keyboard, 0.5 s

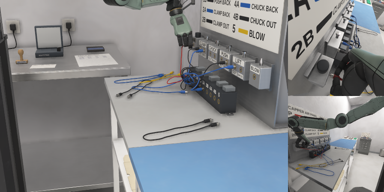R 218 320 1716, 23 92 32, 12 30 -95, 0, tips 21 43 128, 25 67 131, 8 54 76, -14 52 68. Base. Camera 477, 0 32 95, 100 1 0

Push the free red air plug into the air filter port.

> d9 w2
